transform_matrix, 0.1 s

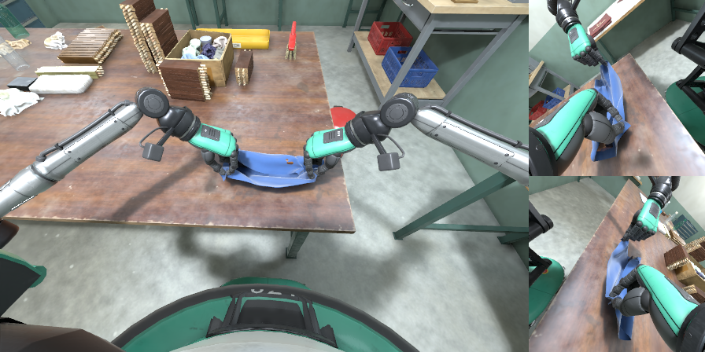R 399 -101 108, -4 0 -100, 15 99 0, 0, tips 12 42 124, 21 51 126, 6 45 63, -10 43 56, -22 42 51. L 396 124 104, -4 0 -100, -10 99 0, 0, tips 16 -39 123, 17 -54 124, 7 -45 63, -10 -43 56, -22 -42 51. Base. Head 4 52. Camera 110 5 526, 55 4 -83, 6 -100 -1
right matrix: -0.989 0.146 -0.037 0.399 0.146 0.989 0.001 -0.101 0.037 -0.004 -0.999 0.108; gripper: 0.000; thumb: 0.012 0.042 0.124; index: 0.021 0.051 0.126; middle: 0.006 0.045 0.063; ring: -0.010 0.043 0.056; little: -0.022 0.042 0.051
left matrix: -0.994 -0.102 -0.041 0.396 -0.102 0.995 -0.003 0.124 0.041 0.002 -0.999 0.104; gripper: 0.000; thumb: 0.016 -0.039 0.123; index: 0.017 -0.054 0.124; middle: 0.007 -0.045 0.063; ring: -0.010 -0.043 0.056; little: -0.022 -0.042 0.051
base: 0.000 0.000 0.000
head: 0.064 0.903

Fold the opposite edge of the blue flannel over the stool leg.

right matrix: -0.988 0.141 -0.055 0.440 0.141 0.990 0.001 -0.101 0.054 -0.007 -0.998 0.132; thumb: 0.016 0.059 0.117; index: 0.019 0.034 0.118; middle: 0.007 0.044 0.063; ring: -0.010 0.043 0.055
left matrix: -0.993 -0.104 -0.057 0.435 -0.104 0.995 -0.003 0.123 0.057 0.003 -0.998 0.126; thumb: 0.016 -0.052 0.118; index: 0.019 -0.042 0.119; ring: -0.011 -0.042 0.056; little: -0.021 -0.041 0.051
base: 0.000 0.000 0.001
